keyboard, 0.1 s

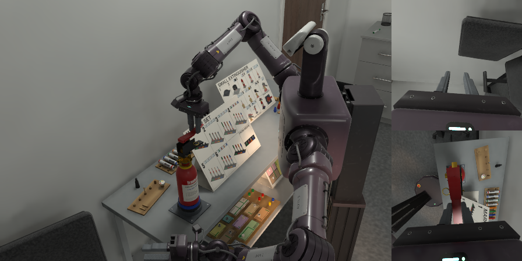R -51 721 1128, -2 100 -1, -79 0 62, 21. L -201 857 675, -100 -1 5, -1 100 -2, 32. Base. Camera 1084, -4 54 84, 100 7 0

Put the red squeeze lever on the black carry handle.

R> f1 s1 x21
